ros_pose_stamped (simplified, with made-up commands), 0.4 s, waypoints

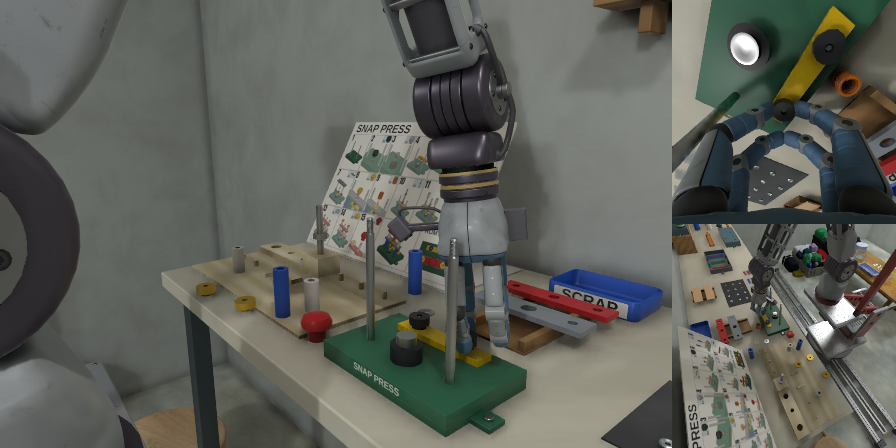R 730 -24 869, 2 -14 -99, 84 54 -6, 17, tips 19 -16 146, 18 17 146, -18 5 142, -18 -5 142. Camera 325 -316 1104, 57 79 -22, 81 -59 -2
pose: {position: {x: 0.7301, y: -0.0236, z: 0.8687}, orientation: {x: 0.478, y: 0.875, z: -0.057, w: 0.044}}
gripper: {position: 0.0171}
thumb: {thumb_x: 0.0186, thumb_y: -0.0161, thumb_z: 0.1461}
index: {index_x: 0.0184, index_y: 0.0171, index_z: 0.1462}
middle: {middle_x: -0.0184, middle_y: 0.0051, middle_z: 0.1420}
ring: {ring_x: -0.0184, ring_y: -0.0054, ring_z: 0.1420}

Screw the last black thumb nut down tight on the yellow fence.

pose: {position: {x: 0.7151, y: -0.0251, z: 0.8702}, orientation: {x: 0.823, y: 0.560, z: -0.088, w: 0.035}}
gripper: {position: 0.0025}
thumb: {thumb_x: 0.0185, thumb_y: 0.0037, thumb_z: 0.1368}
index: {index_x: 0.0184, index_y: -0.0128, index_z: 0.1314}
middle: {middle_x: -0.0184, middle_y: -0.0113, middle_z: 0.1328}
ring: {ring_x: -0.0184, ring_y: 0.0111, ring_z: 0.1328}
